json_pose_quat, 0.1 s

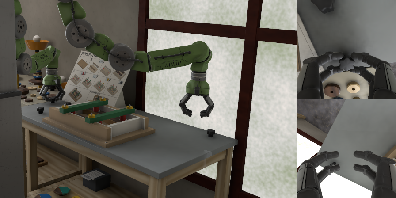R 492 -500 895, 0 -1 -100, -58 81 -1, 32, tips 18 -24 131, 18 24 131, -18 24 131, -18 -24 131. L 392 367 792, 0 0 -100, -97 23 0, 15, tips 18 17 129, 18 -15 129, -18 -15 129, -18 15 130. Base. Camera -745 -1381 1333, 71 66 -24, 69 -73 4
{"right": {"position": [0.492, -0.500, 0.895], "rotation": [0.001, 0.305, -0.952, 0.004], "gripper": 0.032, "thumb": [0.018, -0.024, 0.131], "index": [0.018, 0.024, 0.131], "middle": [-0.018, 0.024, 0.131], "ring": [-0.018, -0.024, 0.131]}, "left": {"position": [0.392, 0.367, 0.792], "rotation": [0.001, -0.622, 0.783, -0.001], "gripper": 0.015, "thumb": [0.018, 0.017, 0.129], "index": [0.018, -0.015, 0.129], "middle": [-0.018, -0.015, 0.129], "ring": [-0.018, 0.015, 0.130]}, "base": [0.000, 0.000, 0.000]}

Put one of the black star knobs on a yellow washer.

{"right": {"ring": [-0.018, -0.025, 0.131]}, "left": {"position": [0.393, 0.367, 0.802], "gripper": 0.000, "thumb": [0.018, 0.013, 0.127], "index": [0.018, -0.008, 0.126], "middle": [-0.018, -0.007, 0.126], "ring": [-0.018, 0.005, 0.125]}}
